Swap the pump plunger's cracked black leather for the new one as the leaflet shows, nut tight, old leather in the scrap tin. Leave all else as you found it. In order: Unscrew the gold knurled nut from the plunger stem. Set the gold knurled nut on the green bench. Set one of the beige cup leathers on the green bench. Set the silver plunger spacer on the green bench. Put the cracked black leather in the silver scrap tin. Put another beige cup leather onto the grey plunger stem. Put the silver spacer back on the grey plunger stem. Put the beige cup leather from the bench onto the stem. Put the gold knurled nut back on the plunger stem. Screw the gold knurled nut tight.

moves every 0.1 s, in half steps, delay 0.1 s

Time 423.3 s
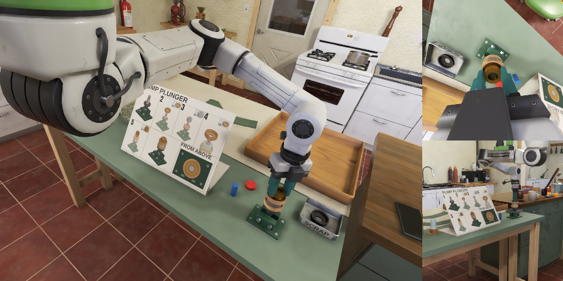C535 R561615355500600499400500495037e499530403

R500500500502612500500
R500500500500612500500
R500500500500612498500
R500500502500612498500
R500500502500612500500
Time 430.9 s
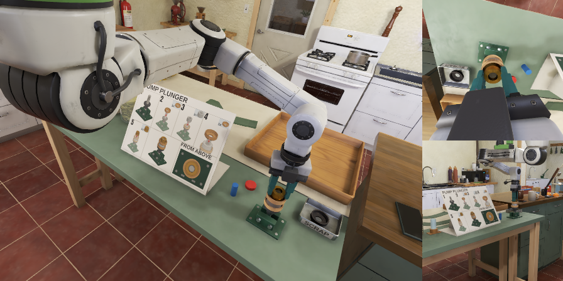C535 R561616355500600500406500535037e499530403

R500500502500612498500e500500500
R500500500500612500500
R500500500500612498500
R500500502500612498500
R500500502500606500510
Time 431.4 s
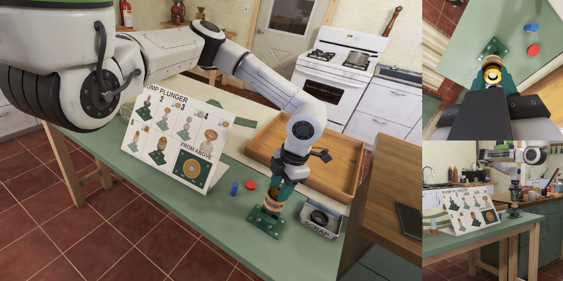C535 R561616355500600500483500599037e499531403

R500500500500566500508
R500500500500524500500
hold
R500498500500492500500
R500498500500456500500
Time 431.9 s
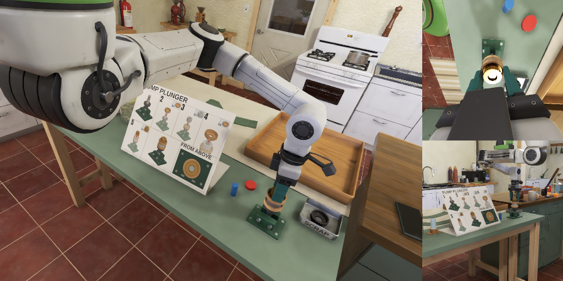C535 R561616355500600500534500594047e499532403

R500500500500416500500
R500500498500398500500
R500500498500396500500
R500500498500396500500
R500498500500394500500
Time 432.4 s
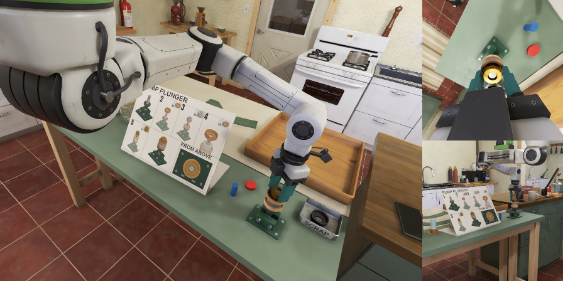C535 R561616355500600500464500593045e498535403

R498498500500394500500
R500500500500394500500
R500500500500394500500
R500500500500396500500
R500498500500396500500
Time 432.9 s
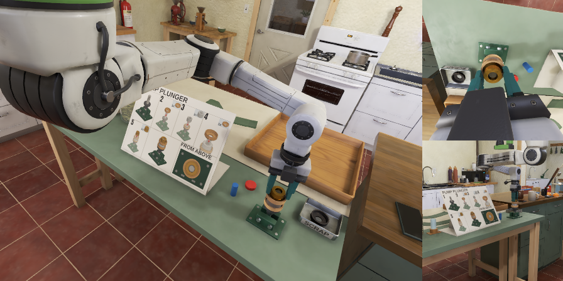C535 R561616355500600500402500521045e497540404

R500500500500394500500
R498500500500394500500
R500498500500394500500
R500500498500396500500
R500500498500402500460e531390497
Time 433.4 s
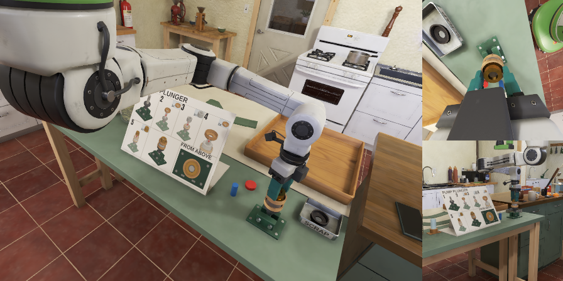C535 R561616355500600500422500438045e495546403

R500500500500434500460
R501494504500462500460
hold
R500500500498498500500
R500498500500500500463
